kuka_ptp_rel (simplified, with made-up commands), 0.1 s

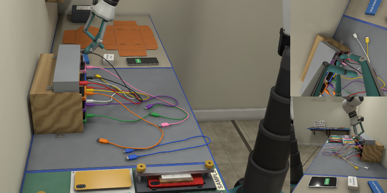R joints 84 72 -95 89 -109 57 47, 612 -474 1033, 43 -12 -90, -81 38 -44, 40, tips 0 53 154, 12 5 199, -12 5 199. Torso joints 517. Base. Camera 1068 763 1596, -44 -74 -50, -87 48 5

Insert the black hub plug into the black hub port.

GRIP(25.3)
